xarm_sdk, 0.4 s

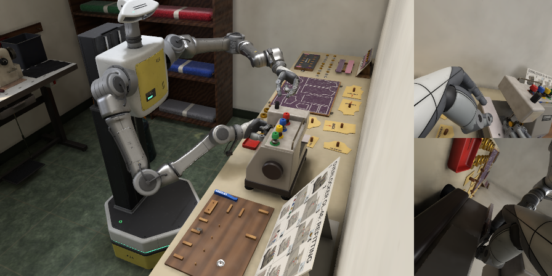R 685 1 121, 99 8 -12, -7 100 6, 0, tips 17 39 134, 17 63 135, 7 47 73, -11 44 65. L 669 163 229, -1 -87 -50, -100 1 0, 8, tips 16 -33 134, 17 -68 135, 7 -47 80, -11 -43 71. Base. Camera 950 -1158 894, -37 75 -55, 91 42 -4
right.set_servo_cartesian([685.3, 0.8, 121.1, 153.9, 82.4, 158.2])
right.set_gripper_position(2)
right.move_thumb(16.6, 38.6, 134.0)
right.move_index(17.0, 63.2, 135.2)
right.move_middle(7.0, 46.9, 73.2)
right.move_ring(-10.7, 43.8, 65.2)
left.set_servo_cartesian([669.0, 162.8, 228.6, 180.0, -59.9, -90.7])
left.set_gripper_position(68)
left.move_thumb(15.7, -33.0, 133.9)
left.move_index(16.7, -67.9, 135.3)
left.move_middle(6.5, -47.0, 80.2)
left.move_ring(-10.6, -43.3, 71.0)
base.move(0.0, 0.0, 0.0)

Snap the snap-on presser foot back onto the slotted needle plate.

right.set_servo_cartesian([686.1, 0.3, 126.6, 153.5, 82.5, 157.8])
right.set_gripper_position(0)
right.move_thumb(20.5, 71.1, 119.1)
right.move_index(23.3, 32.0, 119.5)
right.move_middle(6.9, 47.4, 68.8)
right.move_ring(-10.7, 44.9, 62.3)
left.set_servo_cartesian([669.1, 162.8, 228.5, 180.0, -59.9, -90.7])
left.set_gripper_position(71)
left.move_thumb(16.3, -32.5, 133.9)
left.move_index(16.5, -67.7, 135.2)
left.move_middle(6.4, -47.1, 80.4)
left.move_ring(-10.6, -43.0, 71.0)
base.move(0.1, 0.0, 0.0)
